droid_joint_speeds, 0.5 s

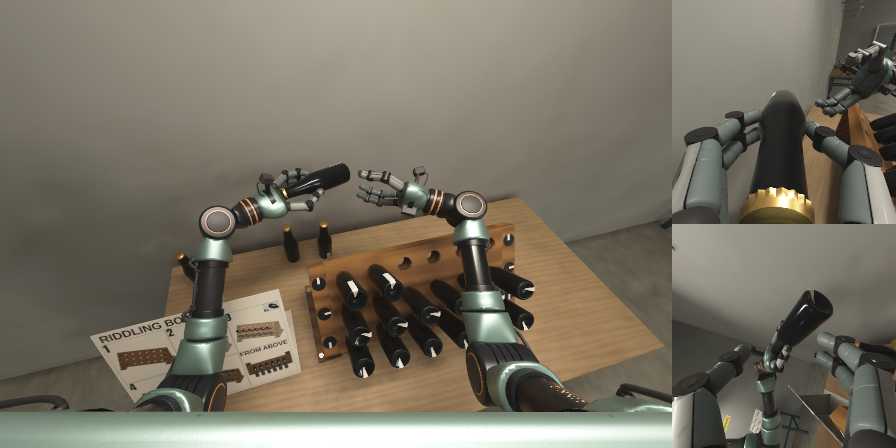R joints 17 9 92 94 -71 88, 583 -69 443, 33 94 3, 36 -10 -93, 73, tips 0 -46 145, 12 44 147, -12 45 147. L joints 9 1 107 66 -59 30, 596 62 427, 62 -77 -11, -78 -62 -9, 44, tips 0 30 145, 12 -31 147, -12 -31 146. Torso joints 867. Base. Head 0 52. Camera 130 0 862, 62 0 -78, 0 -100 0

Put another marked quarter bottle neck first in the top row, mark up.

[0.06, -0.13, -0.04, -0.04, 0.11, 0.48, 0.41, 0.000, 0.000, 0.000, 0.000, 0.000, 0.000, 0.000, 0.000, 0.000, -0.06, -0.14, 0.05, 0.16, 0.21, -0.21, 0.77, 0.000, 0.000, 0.000, 0.000, 0.000, 0.000, 0.000, 0.000, 0.000, 0.000, 0.000, 0.000, 0.000, 0.00, 0.00]
